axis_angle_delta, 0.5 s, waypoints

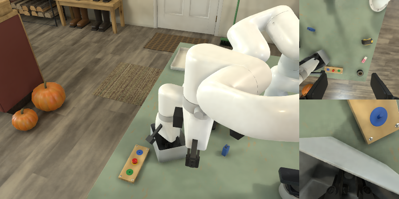R 477 -120 34, 0 1 -100, 81 -58 0, 27. L 367 138 333, 0 0 -100, 0 100 0, 89. Camera 369 558 841, 19 -74 -64, -97 -23 -3

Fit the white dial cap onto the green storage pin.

right position: 0.0 0.0 0.0; gripper: 1.2
